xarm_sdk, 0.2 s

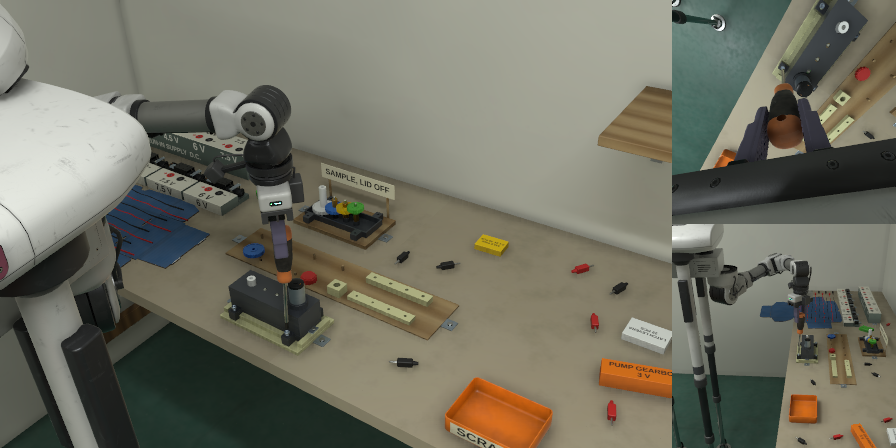R 575 -81 214, 0 -1 -100, 78 62 -1, 31. Camera -229 -677 892, 72 44 -55, 49 -87 -6
arm.set_servo_cartesian([574.9, -80.7, 213.5, -179.6, 0.2, 128.4])
arm.set_gripper_position(239)

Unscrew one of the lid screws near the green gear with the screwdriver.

arm.set_servo_cartesian([571.9, -81.9, 213.5, -179.6, 0.2, 97.4])
arm.set_gripper_position(168)
